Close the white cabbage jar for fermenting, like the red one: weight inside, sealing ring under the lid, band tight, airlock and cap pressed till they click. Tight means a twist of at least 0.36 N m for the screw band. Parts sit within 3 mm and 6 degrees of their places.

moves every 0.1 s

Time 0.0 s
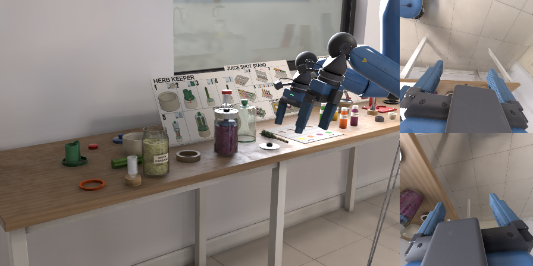C516 R578610658477597495554508416094e668574663 L579588577472596503425480437094e669563573

R500500500500500500460
R500494500500500500460
R500484500500500500460
R500478500
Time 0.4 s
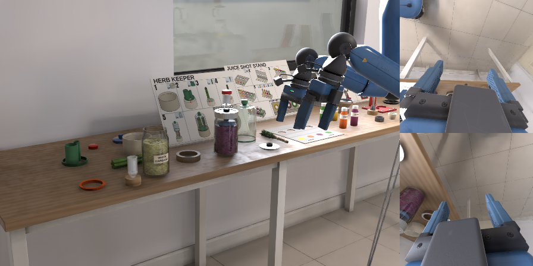C516 R578606658477597495554508416071e668574663 L579588577472596503425480437094e669563573

R500477500500500500467
R500483500
R501493500
hold
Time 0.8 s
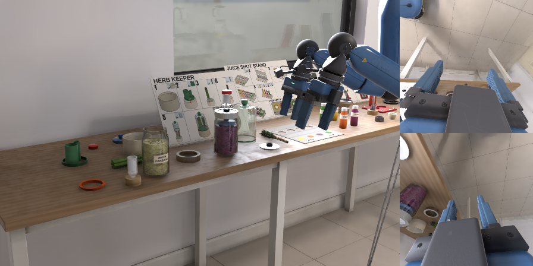C516 R578600658477597495554508416045e665574663 L579588577472596503425480437094e669563573

hold
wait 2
B503500499
B506499497
B508499495
